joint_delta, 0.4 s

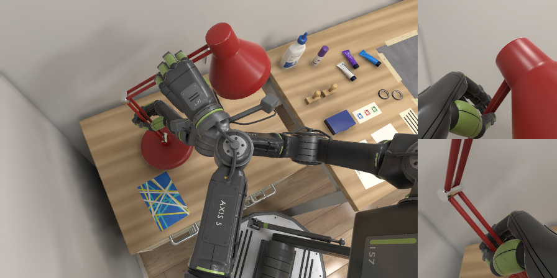R joints 25 17 -23 92 -17 -57 113, 658 -214 914, 76 38 -53, 46 -89 2, 0, tips 15 48 119, 20 54 124, 4 52 123, -12 55 119, -28 87 110. L joints 84 -6 -85 78 -2 -45 107, 562 -285 1145, 46 -68 -57, -68 14 -72, 0, tips 14 -39 123, 21 -56 125, 4 -53 124, -12 -52 122, -28 -54 109. Torso joints 436. Camera 448 49 1646, 2 -36 -93, -94 -31 11

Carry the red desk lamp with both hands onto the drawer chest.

R376572517672529478493501t503519490i499476488m500496498r500500500l500500500 L496464495609494329496499t505465480i499521490m500507497r500500500l500499500
